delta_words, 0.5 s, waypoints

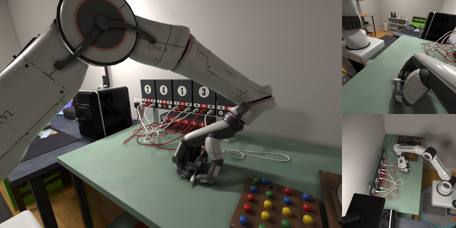R 45 319 399, -24 88 -41, -86 0 52, 5, tips 25 48 154, 25 85 156, 9 62 105, -14 57 94, -30 55 85. Base. Camera 1097, -2 28 96, 100 6 0

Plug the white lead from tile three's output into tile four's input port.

R left 1 down 3 tipaway 0 close 4t499506500i500492500m500500500r500500499l500499499 B500500500
